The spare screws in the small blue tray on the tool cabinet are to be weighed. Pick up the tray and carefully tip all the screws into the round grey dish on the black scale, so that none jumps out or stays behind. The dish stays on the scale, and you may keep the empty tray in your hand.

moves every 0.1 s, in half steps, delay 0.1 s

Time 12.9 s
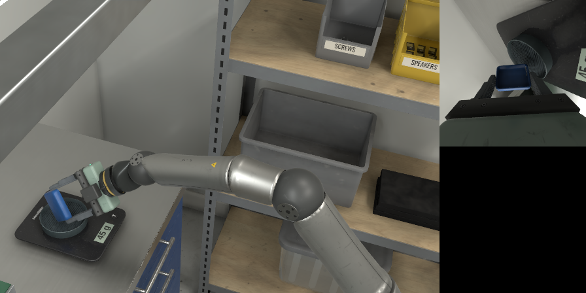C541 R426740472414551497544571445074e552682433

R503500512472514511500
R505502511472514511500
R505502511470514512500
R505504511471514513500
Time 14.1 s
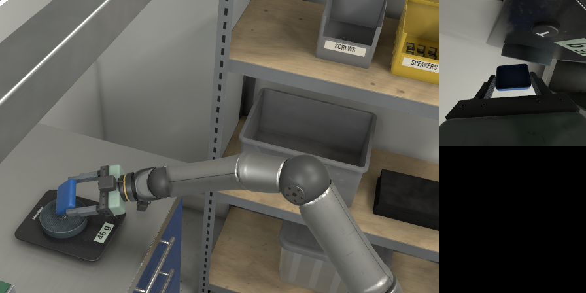C541 R429741479403524496511529405074e556683443

hold
hold
hold
hold
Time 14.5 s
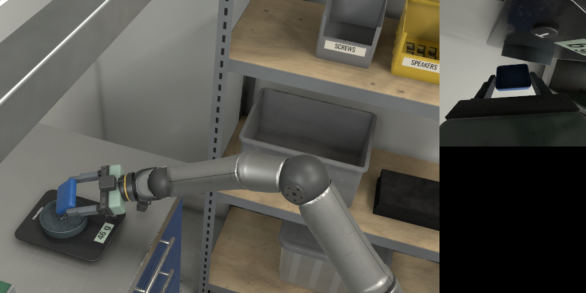C541 R429741479403523496511529405074e556683443

hold
R503486497522494494500
R509474496545488488500
R516468492561482485500
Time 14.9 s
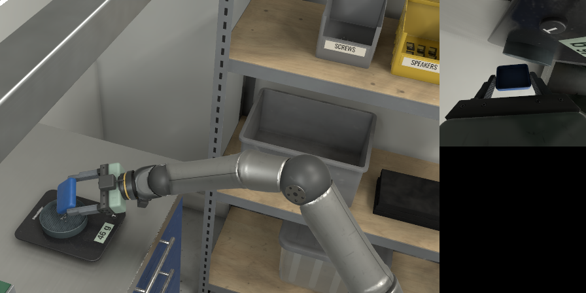C541 R430738478404528496516544412074e558681441

R521474493568478486500
R528474489576472487500
R534476489582468487500
R537478485586462487500
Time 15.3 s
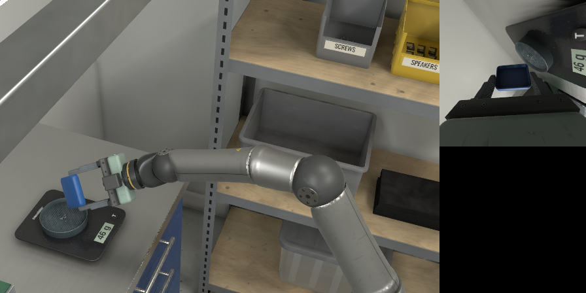C541 R435733476408538496535578447074e561677437

R541482483588458486500
R543482483589454488500
R543484483587450489500
R542488485586448487500
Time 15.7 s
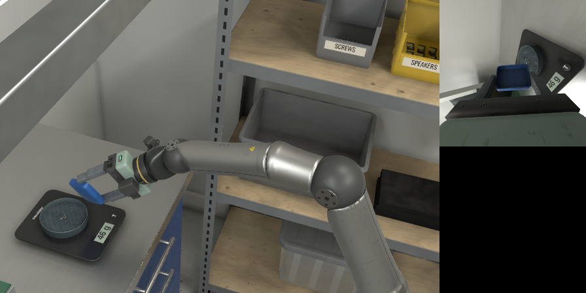C541 R445728473413549497548585520074e568671431

R542488485585448488500
R539490484578448493500
R534490487574448499500
R528492489569452501500
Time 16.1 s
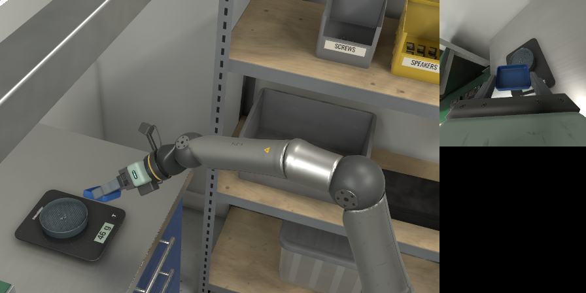C541 R453726470418557497531549581074e575667427

R524492489563456502500
R516496492554462502500
R510498498542470500500
R504500498524482500500
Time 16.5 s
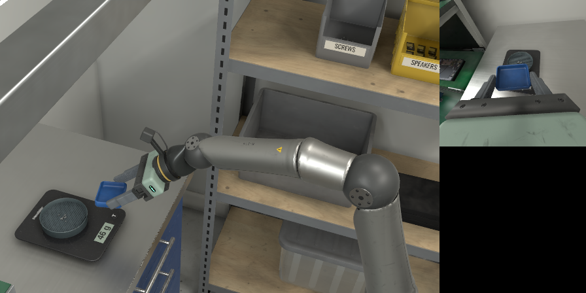C541 R458725468418557497501507600074e581665425

hold
hold
hold
hold
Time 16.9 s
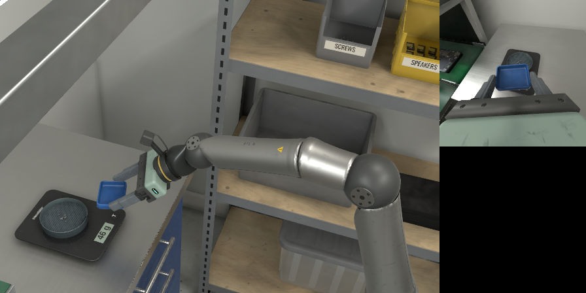C541 R458724468418558497496500600074e581665426

hold
hold
hold
hold
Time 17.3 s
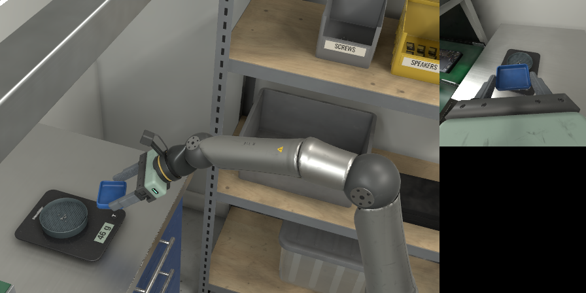C541 R458724468418558497496500600074e581665426

hold
hold
hold
hold
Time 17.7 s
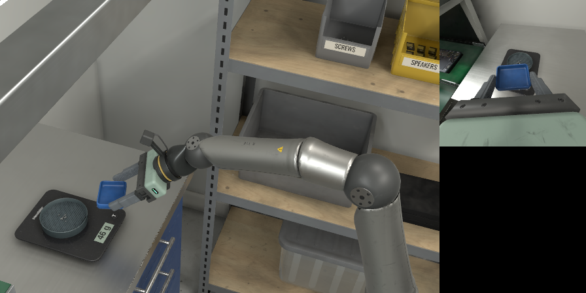C541 R458725468418558497496500600074e581665426

done
